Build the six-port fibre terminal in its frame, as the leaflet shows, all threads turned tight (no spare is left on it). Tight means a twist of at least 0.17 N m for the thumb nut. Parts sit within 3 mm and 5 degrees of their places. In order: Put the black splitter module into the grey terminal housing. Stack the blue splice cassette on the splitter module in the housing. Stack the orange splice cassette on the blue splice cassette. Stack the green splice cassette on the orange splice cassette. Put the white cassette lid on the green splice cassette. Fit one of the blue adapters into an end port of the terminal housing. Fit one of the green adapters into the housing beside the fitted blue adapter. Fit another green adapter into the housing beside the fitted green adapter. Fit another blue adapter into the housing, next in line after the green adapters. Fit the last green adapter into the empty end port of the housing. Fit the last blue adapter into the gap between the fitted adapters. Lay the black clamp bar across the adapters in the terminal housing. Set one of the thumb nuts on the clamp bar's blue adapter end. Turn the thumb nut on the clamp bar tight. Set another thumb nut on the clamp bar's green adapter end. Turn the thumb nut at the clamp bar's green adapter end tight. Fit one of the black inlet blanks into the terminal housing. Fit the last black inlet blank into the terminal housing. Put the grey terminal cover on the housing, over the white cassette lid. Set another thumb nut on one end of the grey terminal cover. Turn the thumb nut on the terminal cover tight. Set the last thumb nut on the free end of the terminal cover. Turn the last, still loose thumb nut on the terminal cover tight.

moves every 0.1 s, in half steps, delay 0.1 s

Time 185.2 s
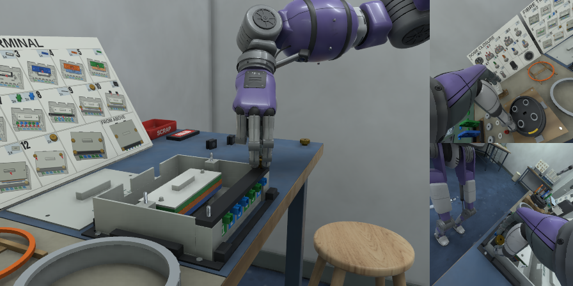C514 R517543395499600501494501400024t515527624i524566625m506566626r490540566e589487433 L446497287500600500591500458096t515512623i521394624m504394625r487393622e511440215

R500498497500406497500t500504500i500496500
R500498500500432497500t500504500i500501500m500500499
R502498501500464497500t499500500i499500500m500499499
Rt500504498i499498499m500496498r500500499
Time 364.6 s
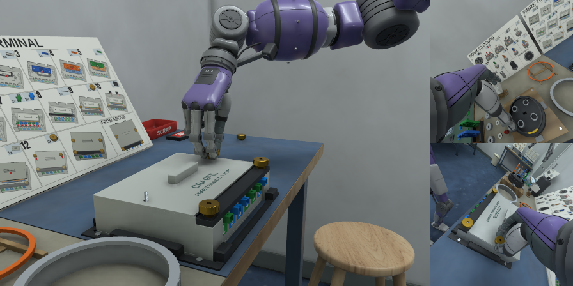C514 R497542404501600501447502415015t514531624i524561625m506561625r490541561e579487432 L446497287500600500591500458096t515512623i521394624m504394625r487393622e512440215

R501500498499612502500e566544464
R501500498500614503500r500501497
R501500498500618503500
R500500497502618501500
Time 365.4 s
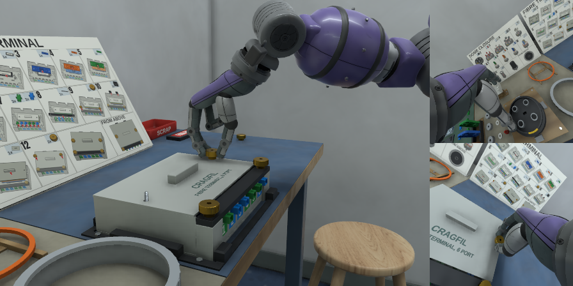C514 R497542404500600500415500553015t515531624i524562625m506561625r490543556e591508408 L446497287500600500591500458096t515512623i521394624m504394625r487393622e511440215

R500500500501498498500t501498500i500501500m500501500
R500500500501450498500t501498500i500502500m500501500
R500500500501412498500t500497500i500503500m500503500
R500500500500390500500t500498500i500503500m500504500
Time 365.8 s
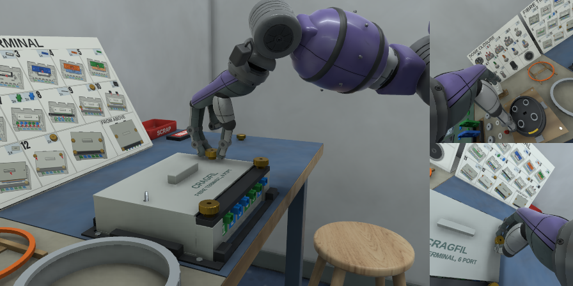C514 R497542404500600500418500557020t515529624i524564625m506563626r490542557e590509406 L446497287500600500591500458096t515512623i521394624m504394625r487393622e511440215

R500500500497382500500t500499500
R500498500497386500500i500501500m500503500r500499503
R500498503497388500500t500499500i500501500r500499505
R500498503497386500500i499501500r500499506
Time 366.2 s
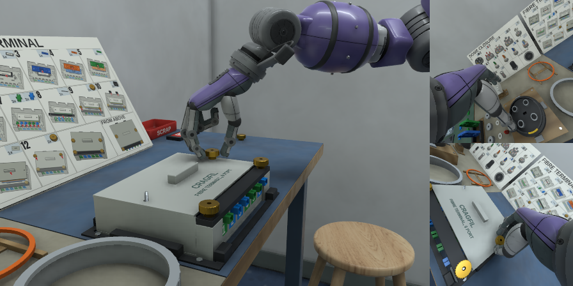C514 R498542403501600501402501482025t515527624i524567625m506567626r490541558e593495425 L446497287500600500591500458096t515512623i521394624m504394625r487393622e512440215

R499498502497386500500r500499505e435472522
R497498500497386500500
R498498499497382500500r500500502
R498498499498384499500t500504500i500496500m501494499
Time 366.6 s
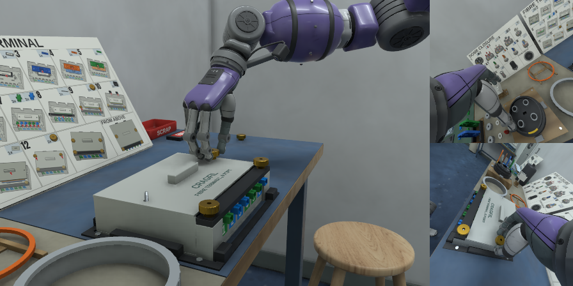C514 R498542404500600501444501417027t515526624i523568625m506568626r490540565e581488431 L446497287500600500591500458096t515512623i521394624m504394625r487393622e511440215

R500498497498380499500
R500498497498392499500i500496500m500495500
R498498499500412497500t500503500i500495500m500501500
R498498499501442498500t500498500m500501500
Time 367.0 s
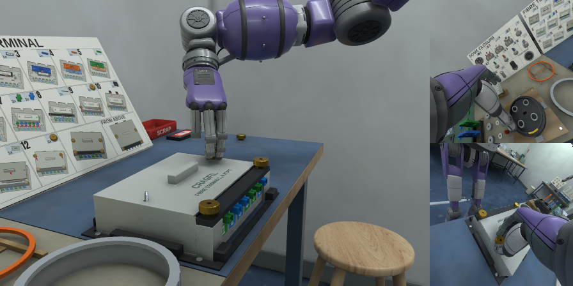C514 R497542404499600500520500402019t515529624i524564625m506563625r490540566e561485427 L446497287500600500591500458096t515512623i521394624m504394625r487393622e511440215

R498498499501472498500i500495500
Rt500503499i500499499m500498499
R500500500t500508499i499497499m500496499r500500498
Rt500507499i499498499m500497499r500500497
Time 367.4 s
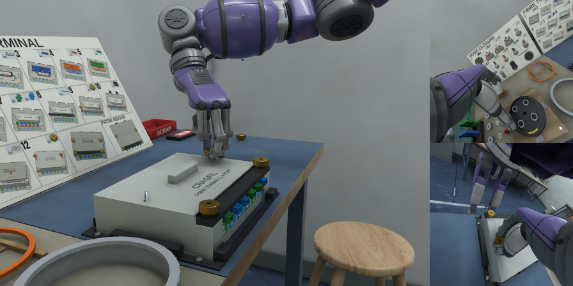C514 R497542404500600500545500411019t515528624i524561626m506564625r490540566e554483424 L446497287500600500591500458096t515512623i521394624m504394625r487393622e511440215

R500500500500508500500t500505499i499497499
R501502498500522500500t500506498i500496498m500497499r500500497
R501502498500548500500t500507498i500495498r500500497
R500502500500582500500t501508498m499496499
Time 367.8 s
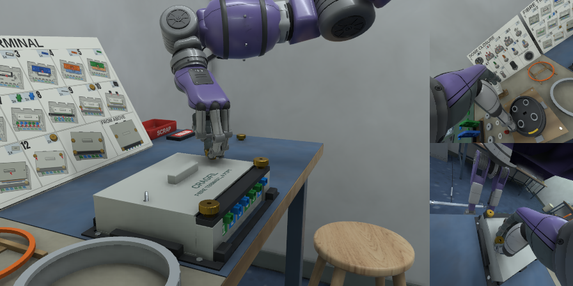C514 R497542404500600500538500408017t515530624i524561625m507562625r490540562e556484425 L446497287500600500591500458096t515512623i521394624m504394625r487393622e511440215

R500502500500608500500i499497499r500501497
R500500500499618502500t502510498e609514528
R500500500500616503500t503511497i499496499m500496498r500501497
R500500500500616503500t503512497i499495499m500495498r500501498
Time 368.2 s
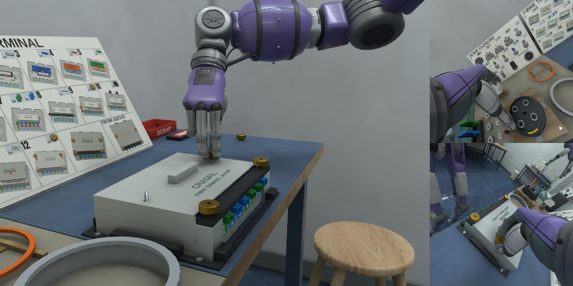C514 R497542404501600501473501404015t514530624i524560625m506562625r490541559e573487430 L446497287500600500591500458096t515512623i521394624m504394625r487393622e512440215

R500502500499614502500r500501498
R501500498499610502500r500501499e568538473
R501500498500610503500r500501499
R500502497502614501500e536572428
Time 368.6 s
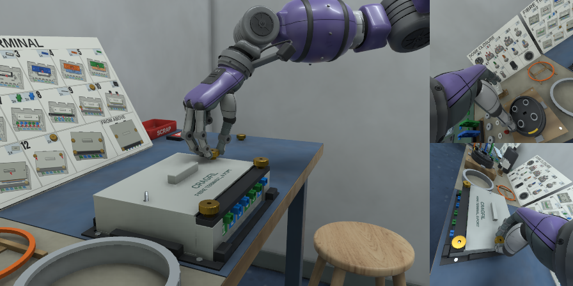C514 R497542404501600500412501452015t515531624i524560625m506562625r490542556e590490430 L446497287500600500591500458096t515512623i521394624m504394625r487393622e512440215

R498502499502618501500
R500502500502620501500
R500500500502612501500t502507499i499496499m500496499
R500500500501592498500t500502500i500499500m500499500
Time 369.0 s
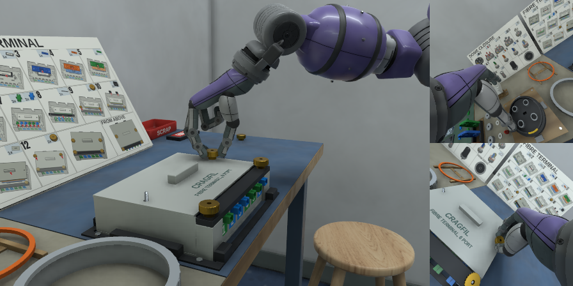C514 R497542404500600499405500531015t514531624i524560625m506562625r490543556e594505413 L446497287500600500591500458096t515512623i521394624m504394625r487393622e512440215

R500500500501558498500t500499500i500501500m500501500
R500502500501514498500t500499500i500501500m500501500
R500502500501470498500t501498500i500502500m500502500
R502502501501426498500t501498500i500503500m500502500
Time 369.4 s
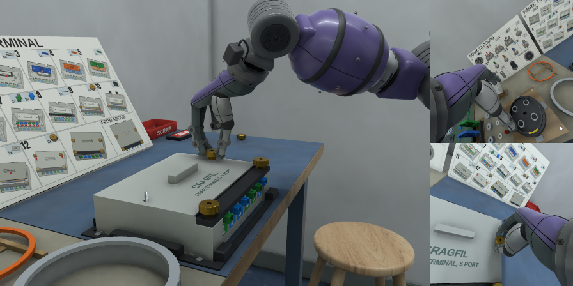C514 R497542403499600499426500567018t514530624i524562625m506564625r490543556e589512401 L446497287500600500591500458096t515512623i521394624m504394625r487393622e511440215

R500500500501396498500t500497500i500504500m500504500
R500500500500384500500t500498500i500505500m500502500r500499503
R500498500499380502500m500502500r500499505
R500498503497382500500t501499500r500499505
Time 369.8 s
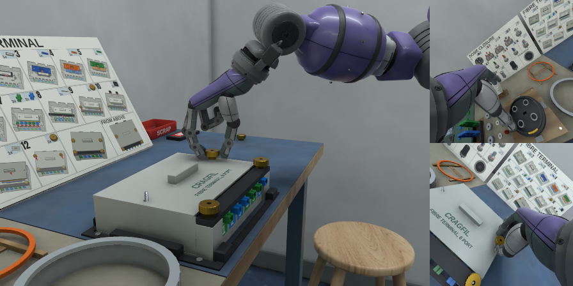C514 R497542403501600501401501511025t514527624i524566626m506567625r490543556e594502418 L446497287500600500591500458096t515512623i521394624m504394625r487393622e512440215

R499498504497386500500r500499505
R499498504497386500500r500499505
R499500502497384500500r500499504
R498498499497382500500
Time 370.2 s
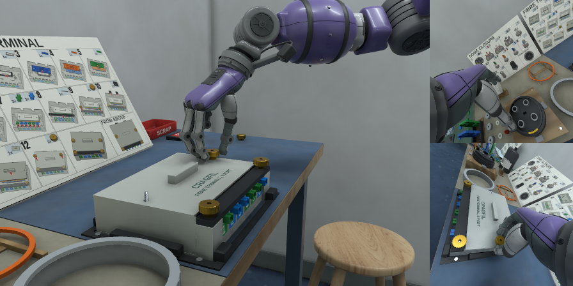C514 R498542404501600501423501436027t515526624i524568626m506568625r490541564e587489431 L446497287500600500591500458096t515512623i521394624m504394625r487393622e511440215

R498498499498380499500t500503500i499496500m501497500
R498498499500382500500t500505500i499494500m501495500
R500498497500388500500i500494500m500495500
R500498497498408499500t500504500i500494500m500495500
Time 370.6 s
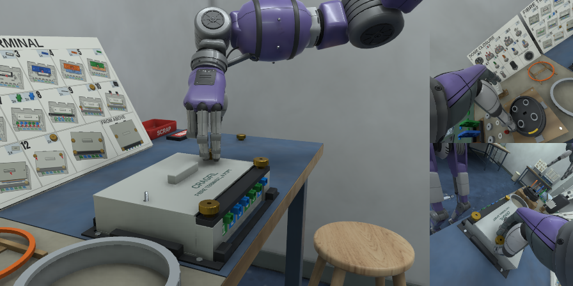C514 R497542404500600501496501400021t515529624i524565626m507565625r490540566e567486429 L446497287500600500591500458096t515512623i521394624m504394625r487393622e511440215

R498498499500436497500t500499500i500494500m500499500
R498498499501480498500m500501500
R500500500501524498500t499506499i499497499m500497499
R500500500500570500500t500512497i499496498m500495498r500500497
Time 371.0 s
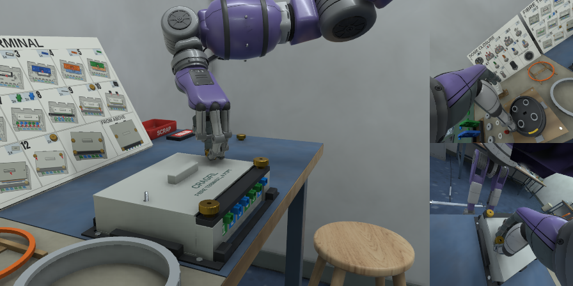C514 R497542404500600500539500408018t516528625i524560626m506563626r490540566e556484425 L446497287500600500591500458096t515512623i521394624m504394625r487393622e511440215

R500500500500600500500t500509498m500496499
R500500500500612500500t501509497m499496498r500500497
R500500500500618500500t502510497i499496498m499495498r500500497
R500500500500618503500t502511497i499495498m500494498
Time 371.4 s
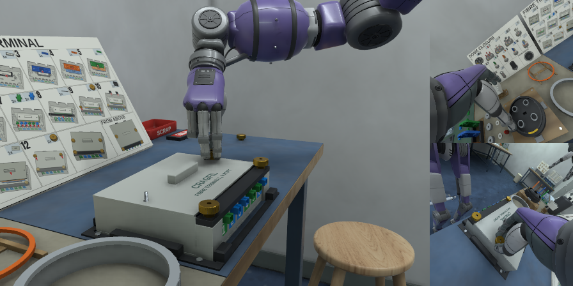C514 R497542404501600501479501402016t515531624i524560626m506562625r490540563e571487429 L446497287500600500591500458096t515512623i521394624m504394625r487393622e512440215

R500500500500618503500t502512497i499494498r500501497
R500498500500612503500m500493498r500501497e575528481
R500500500499612502500m499493497e558548454
R500500500499614502500i498493498r500501498
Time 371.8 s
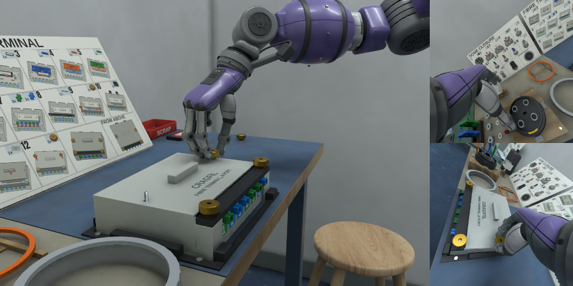C514 R497542404501600501414501449015t515531624i524560625m507563626r490541559e589491430 L446497287500600500591500458096t515512623i521394624m504394625r487393622e512440215

R500500500502618501500r500501498
R500500500503618500500
R500500500503614500500t502509497i499495498m500495498
R500500500503594500500t500503499i500498499m500498499
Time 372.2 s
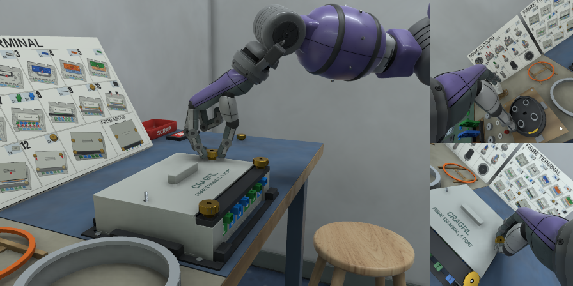C514 R497542403500600499404500527015t515531624i524560626m506562625r490542556e594504414 L446497287500600500591500458096t515512623i521394624m504394625r487393622e511440215

R502498501503568500500t500499500i500501500m500501500r500500501
R502498501501522498500t500499500i500501500m500501500
R500500500501478498500t500499500i500502500m500502500
R500502500501434498500t500498500i500502500m500502500
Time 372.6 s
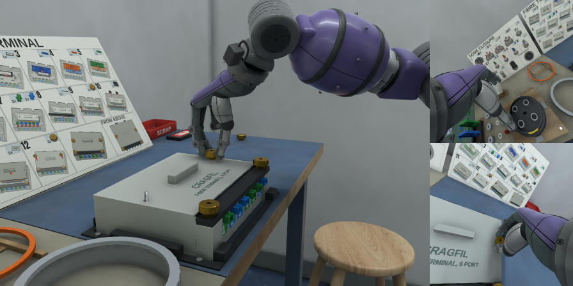C514 R497542404499600500426500568018t515530624i524562626m506564626r490542557e589512400 L446497287500600500591500458096t515512623i521394624m504394625r487393622e511440215

R501502498501402498500t500495500i500506500m500504500r500499501
R502500501500386500500r500498505
R502500501498382499500t500498500r500498506
R502500501498382499500r500499506
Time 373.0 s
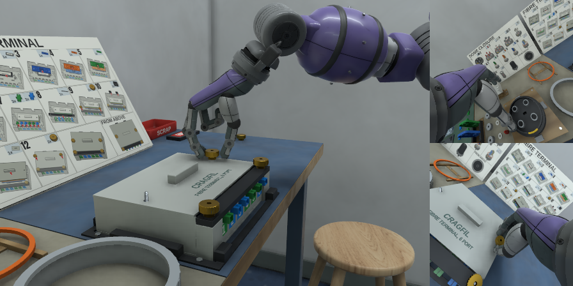C514 R497542403500600501401500514027t515525624i524567626m506567625r490541559e594503416 L446497287500600500591500458096t515512623i521394624m504394625r487393622e512440215

R499498502497380500500r500500504
R497498503497380500500
R499498502497380500500e423478515
R498498499497382500500r500500501
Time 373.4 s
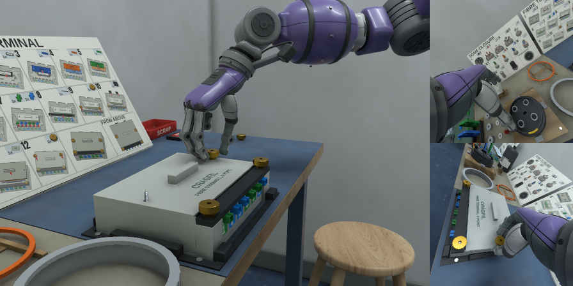C514 R498542404501600502422501437028t515525624i524568626m506568626r490540565e587489431 L446497287500600500591500458096t515512623i521394624m504394625r487393622e511440215

R500498497497382500500t500503500i500497500m501497500
R498496499498380499500t500505500i500494500m501495500
R498500499500386497500m500495500
R498498499500404497500t500504500i500494500m500494500
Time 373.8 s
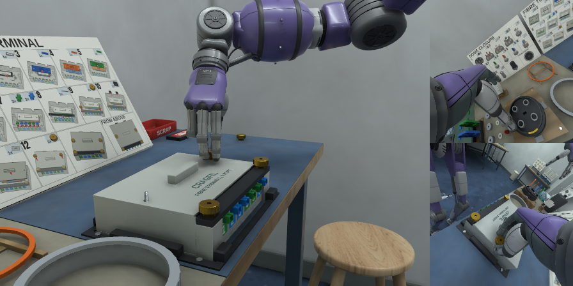C514 R498542404499600501493501400022t515528624i524565626m507565626r490540566e568487429 L446497287500600500591500458096t515512623i521394624m504394625r487393622e511440215

R498498499498428499500t500504500i500494500m500494500
R501498498500460500500t499499500i500496500m500499500
Rt499505498i499498498m500498498r500500499
R500500500t500511497i498496498m499496497r500500497
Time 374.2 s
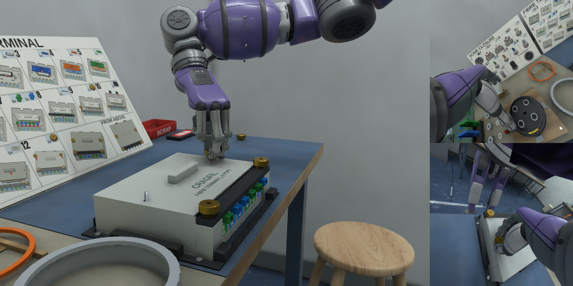C514 R497542404499600500543500410017t516529625i525560626m507561626r490540566e555484424 L446497287500600500591500458096t515512623i521394624m504394625r487393622e511440215

hold
R498498499501502498500r500500497
R498500499500516500500t500509498r500500497
R498500499500536500500
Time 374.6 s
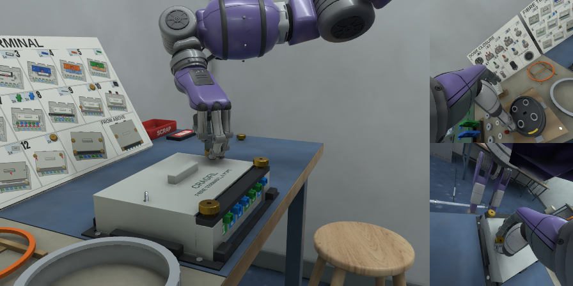C514 R498542404500600500544500410016t516530624i523560625m506561625r490540563e554484424 L446497287500600500591500458096t515512623i521394624m504394625r487393622e511440215

R500500500500570500500r500500497
R500500500500598500500
R500500500499614502500r500501497
R502500501499616502500t500510497i500495498m500494498e607512523
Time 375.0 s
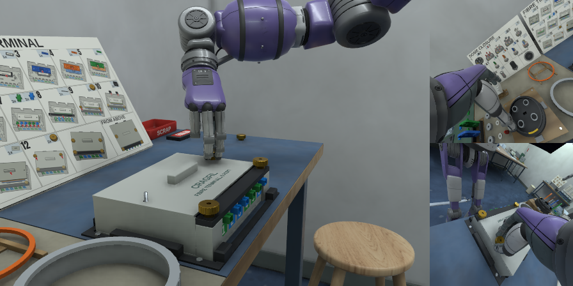C514 R497542404500600501501501400016t515530624i523560625m506562625r490540559e565487427 L446497287500600500591500458096t515512623i521394624m504394625r487393622e512440215

R502500501500618500500t501511497r500501498
R500500503500616500500t501512496i499494498m500493497r500501498
R500500500500614503500m500492497r500501499e576526482
R500500500500612503500r500501499e561552454
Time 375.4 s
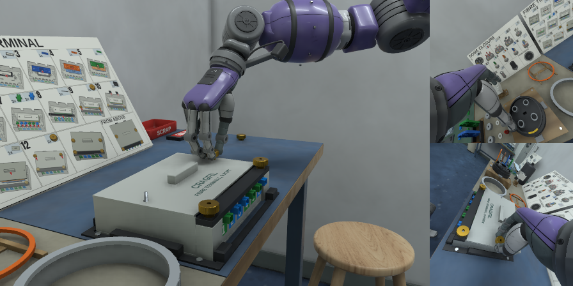C514 R497542404501600500427501432015t514531624i524560625m506562625r490542556e585489431 L446497287500600500591500458096t515512623i521394624m504394625r487393622e512440215

R500500500500614503500t502511497
R500500500502618501500
R500500500503618500500
R502500501501616498500t501509498i499495499m500494498
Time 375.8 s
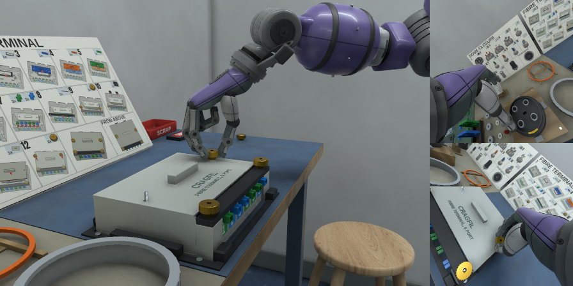C514 R497542403500600500400500504015t515531624i524560625m506562626r490543556e594501419 L446497287500600500591500458096t515512623i521394624m504394625r487393622e511440215

R502500501501598498500t500504499i500498499m500498499
R503500500501572498500t499500500i500500499m500501500
R503500500501526498500t500499500i500501500m500501500
R503502500501484498500t500498500i500502500m500501500
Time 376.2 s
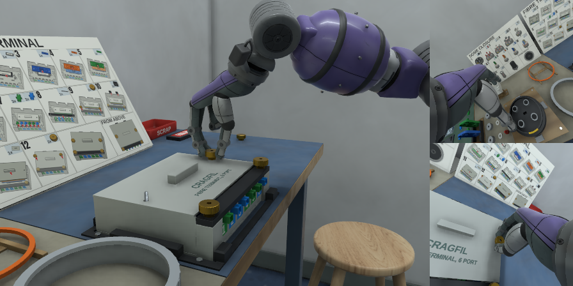C514 R497542404499600499425500566017t515530624i524561625m507563626r490543556e589512400 L446497287500600500591500458096t515512623i521394624m504394625r487393622e511440215

R500502500501436498500t500497500i500502500m500502500
R500502500501402498500t500496500i499504500m500504500
R500500500500384500500t500498500
R500500500498382499500i500504500r500499503
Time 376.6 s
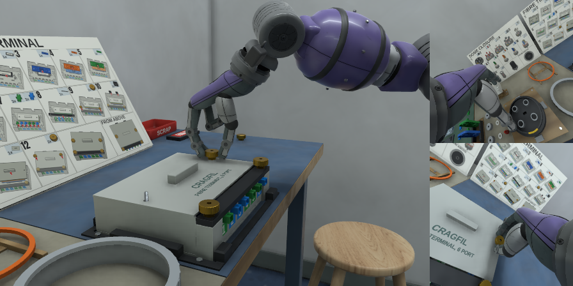C514 R497542404500600501407500537023t515527624i524564625m507566626r490543556e593507410 L446497287500600500591500458096t515512623i521394624m504394625r487393622e511440215

R502498501497380500500m500501499r500499505
R500498503497380500500t500499500r500499505
R500498503497382500500r500499506e443454541
R499498502497380500500r500499505
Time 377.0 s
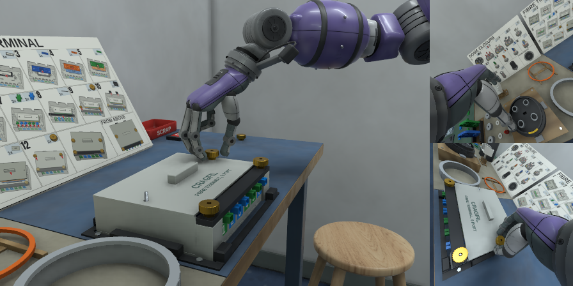C514 R498542404501600501410501457027t515526624i524568625m507568625r490542560e591492428 L446497287500600500591500458096t515512623i521394624m504394625r487393622e511440215

R498498499497380500500r500499504
R497498497497380500500t500502500i500498500m500498500
R497498497498382499500t500505500i500495500m500495500
R498498499498384499500
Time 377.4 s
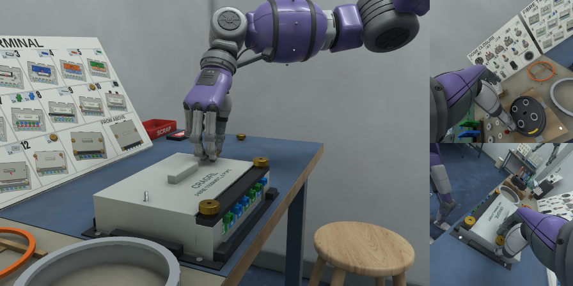C514 R498542404500600501471501404027t515526624i524568625m507568625r490540566e574488430 L446497287500600500591500458096t515512623i521394624m504394625r487393622e511440215

R498496499498402499500t500504500i500495500m500495500
R500496497498426499500t500499500i500495500m500495500
R500498497500458497500i500495500m500495500
R500498500501482498500t500503500i499499500m499500500
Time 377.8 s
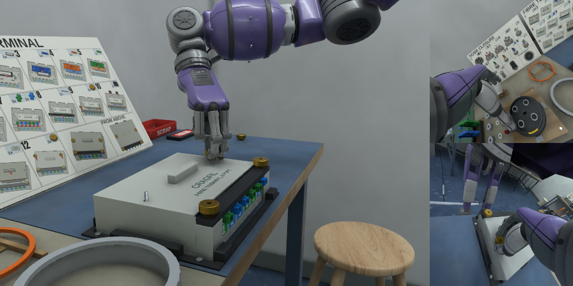C514 R497542404499600500537500407018t515528625i524562626m507562625r490540566e556484425 L446497287500600500591500458096t515512623i521394624m504394625r487393622e511440215

Rt501510498i499498499m500499499r500500499
Rt501514496i499496498m500497498r500500497
R500500500500502500500t502517495i499492497m500494497
R501500498500514500500t503525490i498487495m499489494r500500497
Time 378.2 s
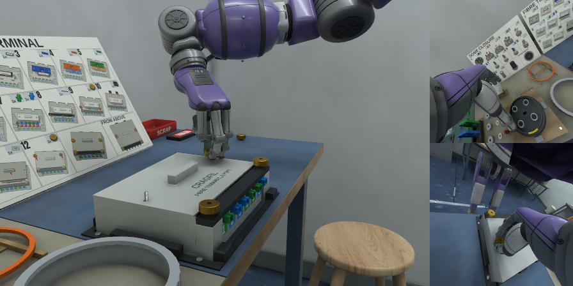C514 R497542404500600500544500410016t515530624i524561626m506561625r490540564e554484424 L446497287500600500591500458096t515512623i521394624m504394625r487393622e511440215

R501500498500532500500t504533485i497483493m499485492r500500497
R501500498500554500500
R500498500500574500500m499485493r500501497
R500498500499584502500i496483493
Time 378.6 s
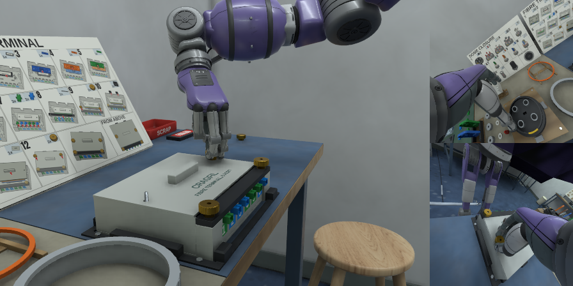C514 R497542404500600501524501403013t515532624i525560625m506560624r490540561e559485426 L446497287500600500591500458096t515512623i521394624m504394625r487393622e512440215

R500498500499588502500r500501497
R498500499499588502500
R498500499500588500500
R500498500500588500500r500501499e574502511
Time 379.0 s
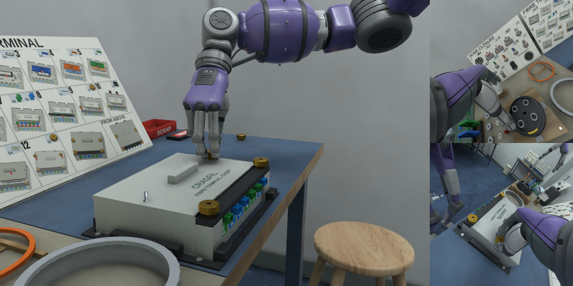C514 R497542404500600500465500406012t515533623i524560625m505560624r490542557e575489429 L446497287500600500591500458096t515512623i521394624m504394625r487393622e512440215

R500500500500588500500
R500500500499588502500
R500500500500588503500
R500500500502588501500
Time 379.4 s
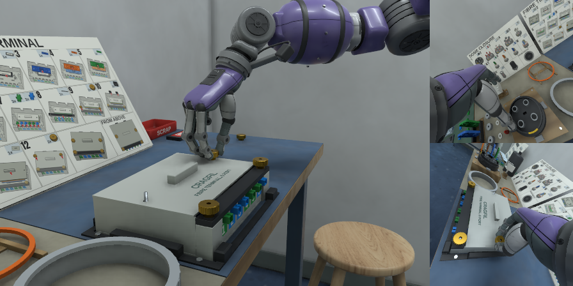C514 R497542404501600500417501445012t516533623i524560625m504560624r490542556e589490430 L446497287500600500591500458096t515512623i521394624m504394625r487393622e512440215

R500500500500586500500e525550451
R500500500500588500500
R500500500500588500500
R500500500500588500500
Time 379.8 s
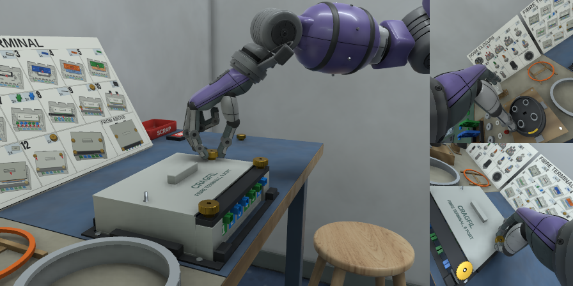C514 R497542403500600500400500503012t516533623i524560625m504560624r490542556e594499421 L446497287500600500591500458096t515512623i521394624m504394625r487393622e511440215

R500500500501588498500t502531486i497482493r500501499
R500498500501578498500
R500498500501564498500
R500500500501538498500
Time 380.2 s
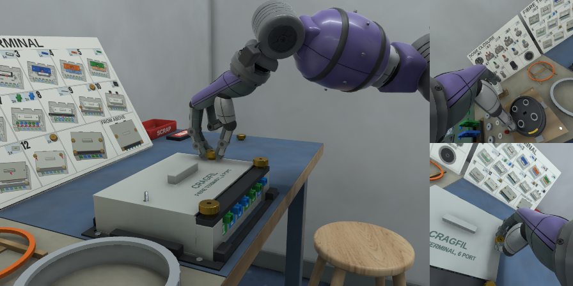C514 R497542404499600500419500559012t515533623i524560625m504560624r490543556e590510405 L446497287500600500591500458096t515512623i521394624m504394625r487393622e512440215

R500500500501516498500
hold
R502498501
Rt502525490i497486494m501488494
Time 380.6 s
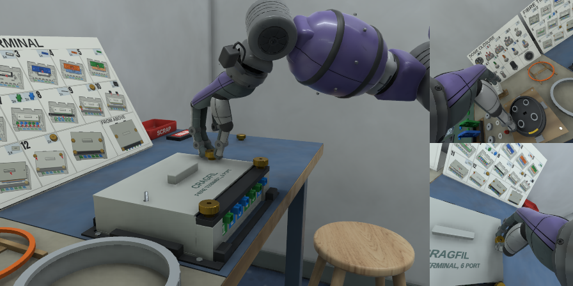C514 R497542403500600500430500572012t515533623i524560625m505560624r490543555e587512399 L446497287500600500591500458096t515512623i521394624m504394625r487393622e512440215

R502500501500496500500t500510497i499494498m501495498
R502500501500494500500t500499500i500501500m499500500
R500500500500492500500i500501500m499501500
R500500500500490497500t499499500i500501500m499502500
R500500500500478500500t499499500i500502500m500502500
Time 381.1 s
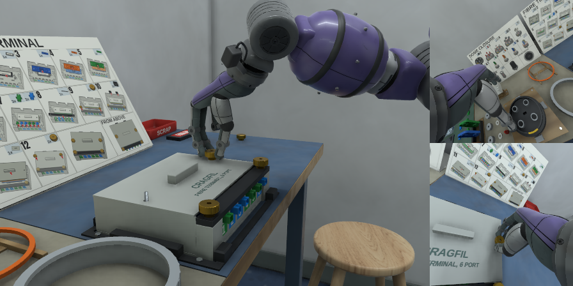C514 R497542404499600500428499569016t515530624i525562625m504562625r490543555e588512400 L446497287500600500591500458096t515512623i521394624m504394625r487393622e512440215

R500500500500464500500t499496500i500505500m500505500r500499501
R502500501500434500500t500495500i499505500m501505500r500498505e531462569
R500500500498406499500r500497506
R502500501498390499500t500499500m501502500r500498506
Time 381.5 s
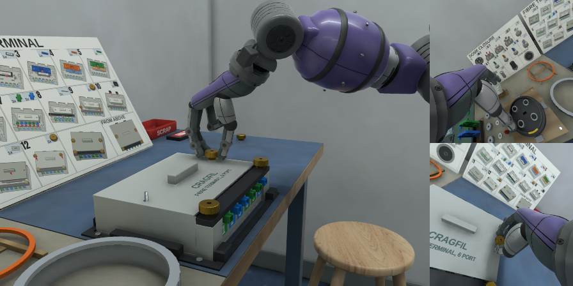C514 R497542404500600501412500548025t514527624i525566625m504566625r490542557e591508408 L446497287500600500591500458096t515512623i521394624m504394625r487393622e511440215

R502500501497384500500m501501500r500499505
R500498500497384500500r500500504
R499498502497386500500
R499498502497386500500
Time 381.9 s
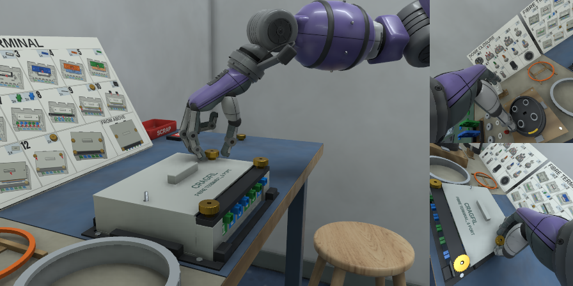C514 R498542403501600501404501472027t515526624i524568625m506568625r490540565e592493427 L446497287500600500591500458096t515512623i521394624m504394625r487393622e511440215

R499498502497384500500
R498498499497386500500
R500498497497382500500t500501500i500498500m500499500
R500498497498382499500t500504500i500495500m500496500
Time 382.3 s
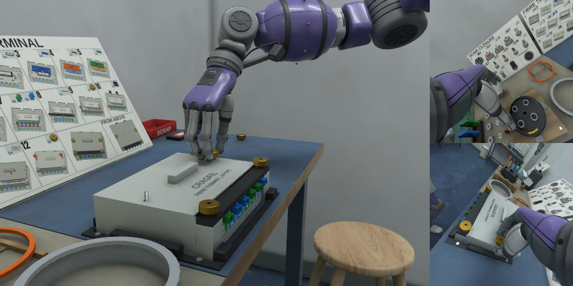C514 R497542404500600501453501412027t515526624i524568625m506568625r490540566e579487432 L446497287500600500591500458096t515512623i521394624m504394625r487393622e511440215

R500500497500386497500i500495500
R498498499500404497500t500504500i500495500m500496500
R498498499500428497500t500503500i500495500m500496500
R501498498501458498500t500499500i500495500m500496500
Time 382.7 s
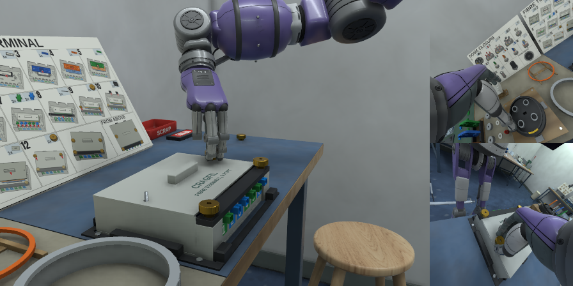C514 R497542404499600500527500404019t515529624i524562625m506564625r490540566e559484426 L446497287500600500591500458096t515512623i521394624m504394625r487393622e511440215

R501500498501484498500t500498500i500499499m500496500
Rt499501500i499498499m501500500
Rt501515496i499493498m500496498r500500499
R500500500500502500500t502526491i498488496m500491495r500500497
